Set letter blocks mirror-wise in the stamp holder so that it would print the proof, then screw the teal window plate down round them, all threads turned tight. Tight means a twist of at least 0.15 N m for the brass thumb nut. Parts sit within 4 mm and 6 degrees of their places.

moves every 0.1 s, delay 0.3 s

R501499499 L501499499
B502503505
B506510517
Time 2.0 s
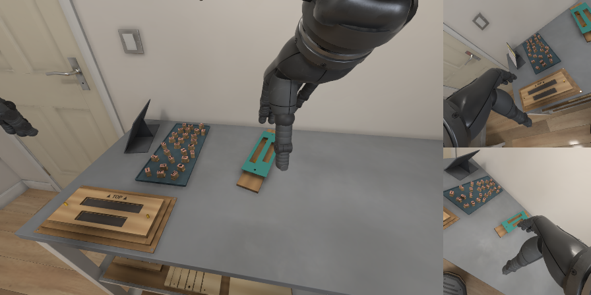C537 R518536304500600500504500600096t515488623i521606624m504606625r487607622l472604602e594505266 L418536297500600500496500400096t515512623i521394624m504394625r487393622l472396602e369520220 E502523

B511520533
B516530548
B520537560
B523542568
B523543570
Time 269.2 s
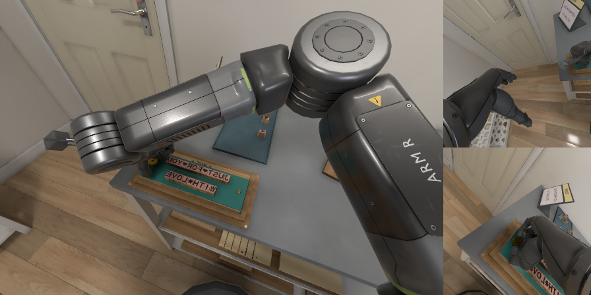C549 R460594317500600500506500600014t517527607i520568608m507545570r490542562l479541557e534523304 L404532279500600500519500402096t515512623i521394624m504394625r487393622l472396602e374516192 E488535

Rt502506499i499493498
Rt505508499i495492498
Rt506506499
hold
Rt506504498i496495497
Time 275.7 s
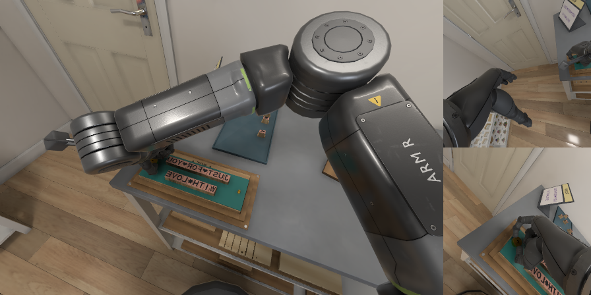C549 R460594317500600500506500600004t507533607i529560608m507545570r490542562l479541557e534524304 L404532279500600500519500402096t515512623i521394624m504394625r487393622l472396602e374516192 E488535

Rt507503497i494495497
Rt507504497i494495497
Rt507504497i495494497
Rt506504497i497493497
Rt503498499i498499499
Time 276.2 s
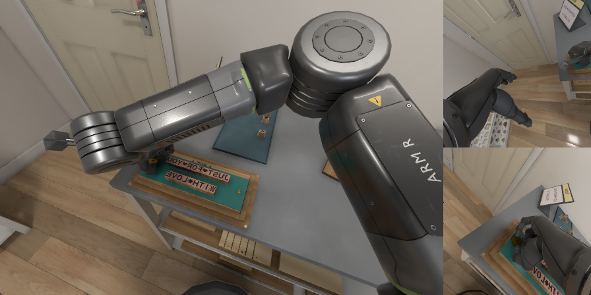C549 R460594317500600500506500600007t513532607i523564609m507545570r490542562l479541557e534523304 L404532279500600500519500402096t515512623i521394624m504394625r487393622l472396602e374516192 E488535

Rt502498499i499501499
Rt502497499i500504499
Rt499497500i501503500
Rt495499500i506502500
Rt489501500i510499500
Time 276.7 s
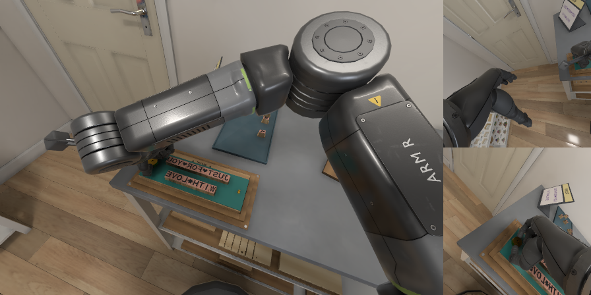C549 R460594317500600500506500600011t519528607i517565608m507545570r490542562l479541557e534524304 L404532279500600500519500402096t515512623i521394624m504394625r487393622l472396602e374516192 E488535

Rt488502500i511496500
Rt491503500i507495500
Rt498505500i502494499
Rt503507499i497493498
Rt505508499i495492498
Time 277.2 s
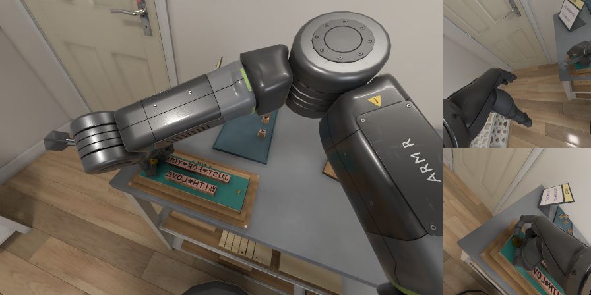C549 R460594317500600500506500600012t507528606i529565608m507545570r490542562l479541557e534524304 L404532279500600500519500402096t515512623i521394624m504394625r487393622l472396602e374516192 E488535

Rt505505499
Rt505504499i496495498
Rt506504498i496496497
Rt507504498i495496497
Rt508503497i495496497
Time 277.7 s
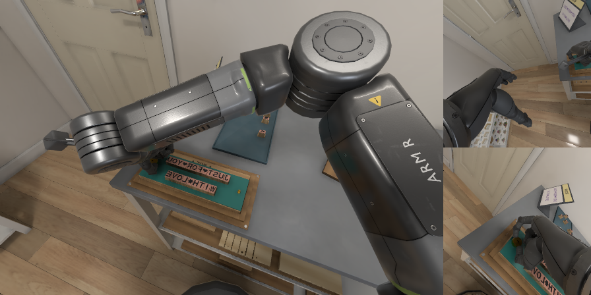C549 R460594317500600500506500600004t508533607i528560608m507545570r490542562l479541557e534523304 L404532279500600500519500402096t515512623i521394624m504394625r487393622l472396602e374516192 E488535

Rt508503497i495495497
Rt507504497i495494497
Rt506504497i496493497
hold
Rt502498500i498500500
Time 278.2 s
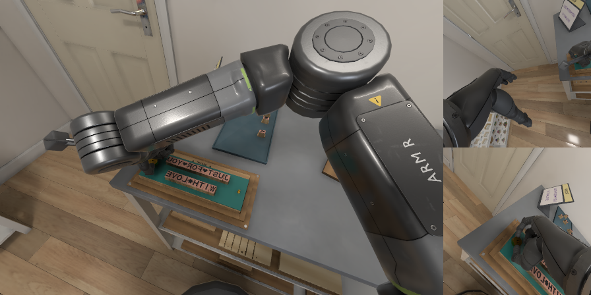C549 R460594317500600500506500600007t515532607i522564609m507545570r490542562l479541557e534523304 L404532279500600500519500402096t515512623i521394624m504394625r487393622l472396602e374516192 E488535

Rt502497500i499503500
Rt501496500i500504500
Rt497498499i504503499
Rt491500500i508500500
Rt488502500i511497500
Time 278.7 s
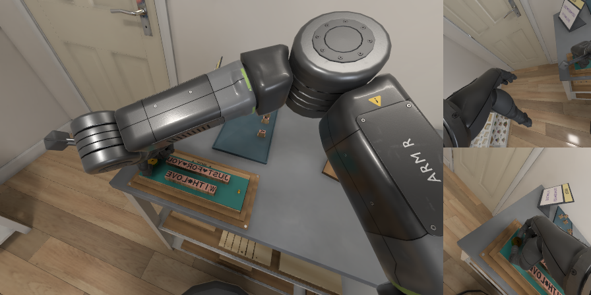C549 R460594317500600500506500600011t519529607i517565608m507545570r490542562l479541557e534524304 L404532279500600500519500402096t515512623i521394624m504394625r487393622l472396602e374516192 E488535

Rt489503500i510496500
Rt495504500i504495499
Rt501506499i498493498
Rt505508499i495491498
Rt506506499
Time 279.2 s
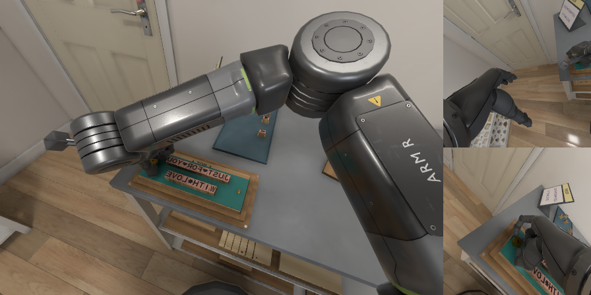C549 R460594317500600500506500600010t506529607i530564608m507545570r490542562l479541557e534524304 L404532279500600500519500402096t515512623i521394624m504394625r487393622l472396602e374516192 E488535

hold
Rt506504498i496496497
Rt506504498i495496497
Rt507504498i494496497
Rt508503497i495495497
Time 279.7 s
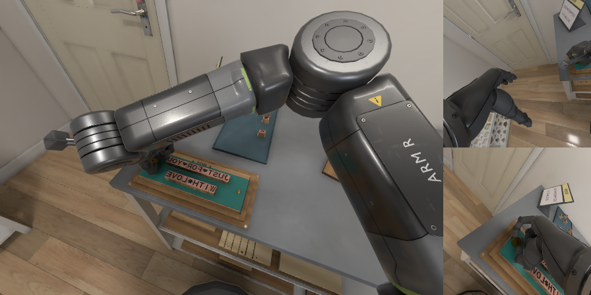C549 R460594317500600500506500600004t508533607i528560608m507545570r490542562l479541557e534523304 L404532279500600500519500402096t515512623i521394624m504394625r487393622l472396602e374516192 E488535

Rt508503497i495494497
Rt507504497i496494497
Rt506504498i497493497
Rt503498500i498499500
Rt502497499i499502499
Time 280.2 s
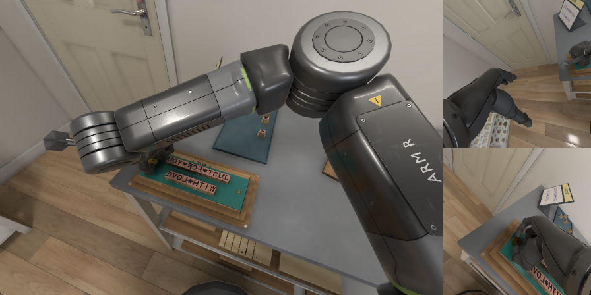C549 R460594317500600500506500600008t516531607i521564609m507545570r490542562l479541557e534523304 L404532279500600500519500402096t515512623i521394624m504394625r487393622l472396602e374516192 E488535

Rt501497499i499504499
Rt499498500i502503500
Rt493499500i506501500
Rt489501500i511498500
Rt488502500i511496500
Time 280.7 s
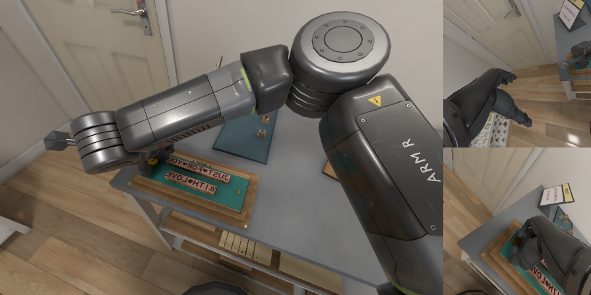C549 R460594317500600500506500600013t519527606i517567608m507545570r490542562l479541557e534524304 L404532279500600500519500402096t515512623i521394624m504394625r487393622l472396602e374516192 E488535

Rt493503500i507495500
Rt499505500i501494499
Rt503508499i496492498
Rt505508499i495492498
Rt505505499i496495498
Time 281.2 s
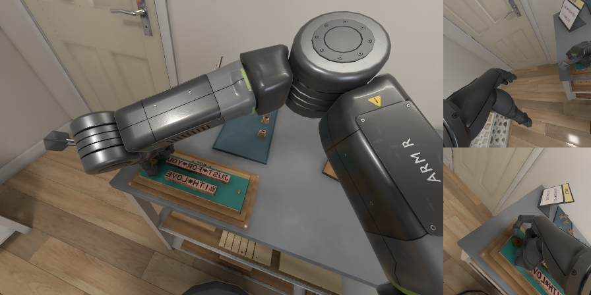C549 R460594317500600500506500600009t506529607i531563608m507545570r490542562l479541557e534524304 L404532279500600500519500402096t515512623i521394624m504394625r487393622l472396602e374516192 E488535

hold
Rt506504498i495496497
Rt507504498i495496497
Rt508503497i494496497
Rt508503497i495495497
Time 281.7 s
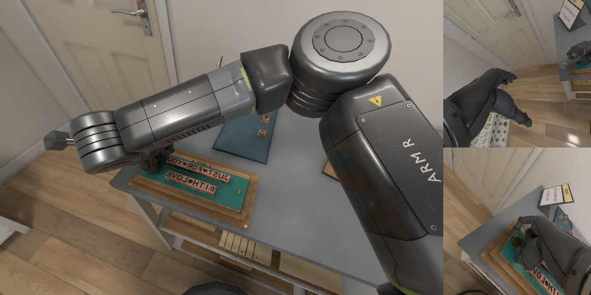C549 R460594317500600500506500600005t508532607i528560608m507545570r490542562l479541557e534523304 L404532279500600500519500402096t515512623i521394624m504394625r487393622l472396602e374516192 E488535

Rt507504497i495494497
Rt506504498
Ri498493497
Rt502498499i498501499
Rt502497499i499504499
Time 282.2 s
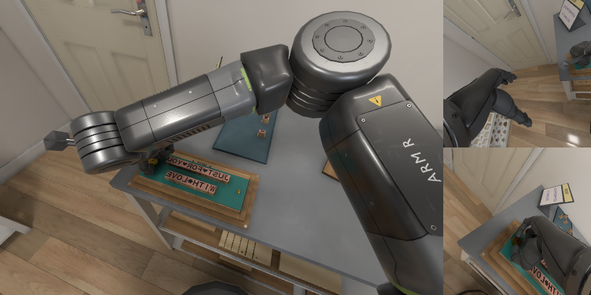C549 R460594317500600500506500600008t517531607i520564609m507545570r490542562l479541557e534523304 L404532279500600500519500402096t515512623i521394624m504394625r487393622l472396602e374516192 E488535

Rt500497500i500504500
Rt496498500i505502500
Rt490500500i509499500
Rt488502500i512497500
Rt490503500i508495500
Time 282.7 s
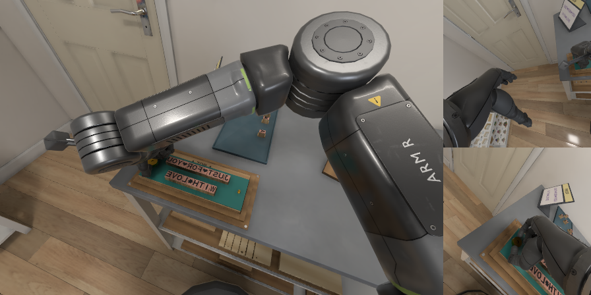C549 R460594317500600500506500600014t519527607i518567608m507545570r490542562l479541557e534524304 L404532279500600500519500402096t515512623i521394624m504394625r487393622l472396602e374516192 E488535

Rt496505500i503494500
Rt502507499i498493498
Rt505508499i496492498
Rt505505499i496494498
Rt505504499i496495498
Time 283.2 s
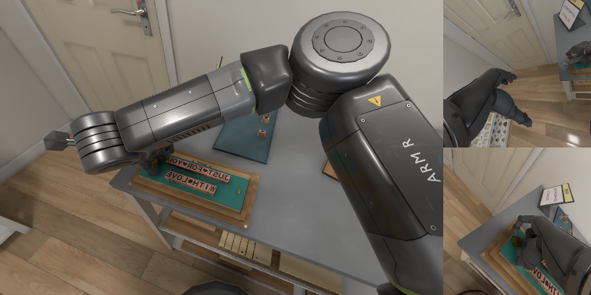C549 R460594317500600500506500600007t506531607i530561608m507545570r490542562l479541557e534524304 L404532279500600500519500402096t515512623i521394624m504394625r487393622l472396602e374516192 E488535

Rt506504498i495496497
Rt507503498i495496497
Rt507503498i494496497
Rt508503497i495495497
Rt507504497i495494497
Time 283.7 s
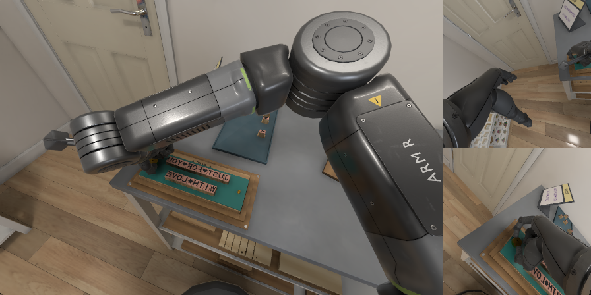C549 R460594317500600500506500600005t509533607i527561609m507545570r490542562l479541557e534523304 L404532279500600500519500402096t515512623i521394624m504394625r487393622l472396602e374516192 E488535

Rt506504498i496493497
Rt505504498
Rt503498499i499500499
Rt502497499i499503499
Rt502497499i500504499
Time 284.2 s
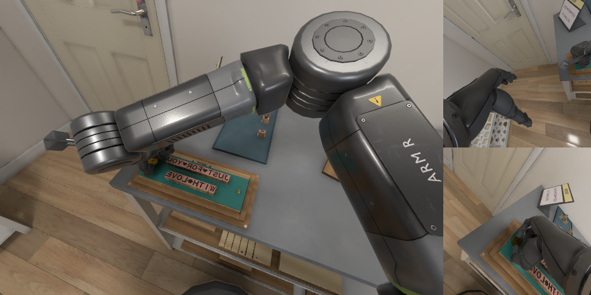C549 R460594317500600500506500600009t517530607i518564609m507545570r490542562l479541557e534523304 L404532279500600500519500402096t515512623i521394624m504394625r487393622l472396602e374516192 E488535

Rt498498500i503503500
Rt492500500i507500500
Rt488501500i511497500
Rt488502500i510496500
Rt494503500i506495500
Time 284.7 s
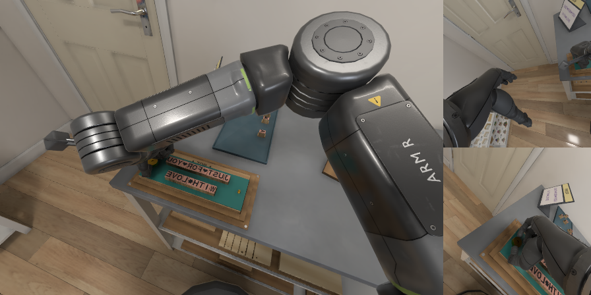C549 R460594317500600500506500600014t518527606i519568608m507545570r490542562l479541557e534524304 L404532279500600500519500402096t515512623i521394624m504394625r487393622l472396602e374516192 E488535

Rt500506500i500494499
Rt505508499i496492498
Rt506507499i495493498
hold
Rt505504499i496496498
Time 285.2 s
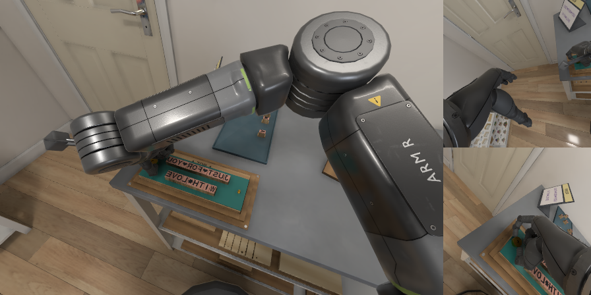C549 R460594317500600500506500600006t507532606i530560607m507545570r490542562l479541557e534524304 L404532279500600500519500402096t515512623i521394624m504394625r487393622l472396602e374516192 E488535

Rt506504498i495496497
Rt507504498i495496497
Rt508503497i495495497
Rt508503497i495494497
Rt507504497i495494497
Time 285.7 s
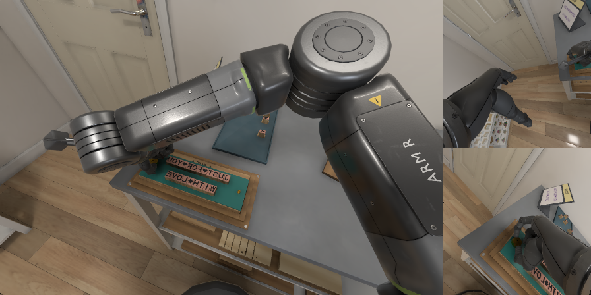C549 R460594317500600500506500600005t509532607i527561609m507545570r490542562l479541557e534523304 L404532279500600500519500402096t515512623i521394624m504394625r487393622l472396602e374516192 E488535

hold
Rt503498499i498499499
Rt502498499i499501499
Rt502496499i499504499
Rt500497500i501503500
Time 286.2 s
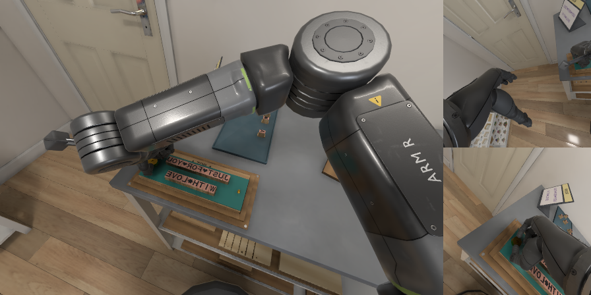C549 R460594317500600500506500600009t517530607i518564609m507545570r490542562l479541557e534523304 L404532279500600500519500402096t515512623i521394624m504394625r487393622l472396602e374516192 E488535

Rt494499500i505502500
Rt489501500i510499500
Rt487502500i511496500
Rt492503500i508495500
Rt498505500i502494499
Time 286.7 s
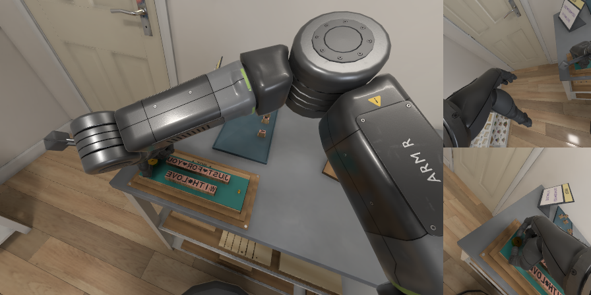C549 R460594317500600500506500600014t516527606i521568608m507545570r490542562l479541557e534524304 L404532279500600500519500402096t515512623i521394624m504394625r487393622l472396602e374516192 E488535

Rt503508499i497493498
Rt505508499i495492498
Rt505505499
Rt505504499i496495498
Rt506504498i495496497
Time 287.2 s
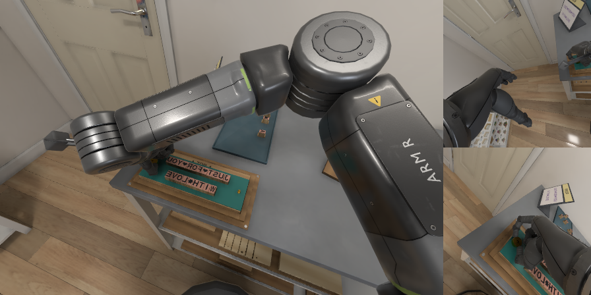C549 R460594317500600500506500600004t507533606i529560607m507545570r490542562l479541557e534524304 L404532279500600500519500402096t515512623i521394624m504394625r487393622l472396602e374516192 E488535

Rt507503498i495496497
Rt508503498i495496497
Rt508503497i495495497
Rt507503497i495494497
Rt506504497i496493497
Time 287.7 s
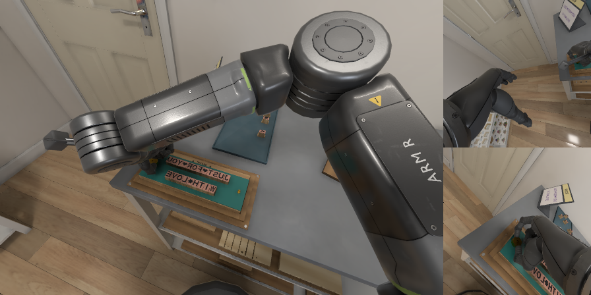C549 R460594317500600500506500600006t511532607i525563609m507545570r490542562l479541557e534523304 L404532279500600500519500402096t515512623i521394624m504394625r487393622l472396602e374516192 E488535

hold
Rt503498499i498500499
Rt503497499i499503499
Rt502496500i500504500
Rt497498500i504503500
